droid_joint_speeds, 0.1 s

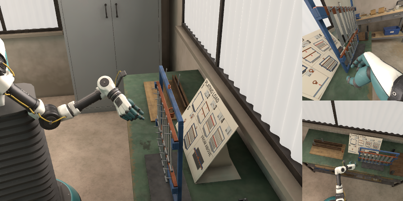R joints 31 -3 82 -54 -80 120, 602 -355 932, 72 -24 -66, -31 -95 1, 18, tips 15 24 124, 15 69 126, 7 44 74, -10 40 66, -21 39 60. Torso joints 315. Base. Camera 208 -1478 1681, 32 81 -49, 92 -38 -3

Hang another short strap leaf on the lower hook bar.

[-0.01, -0.01, 0.00, -0.02, 0.00, 0.00, 0.82, 0.000, 0.000, 0.000, 0.000, 0.000, 0.000, 0.000, 0.000, 0.000, 0.000, 0.000, 0.000, 0.000, 0.000, 0.000, 0.000, 0.082, 0.098, 0.00]
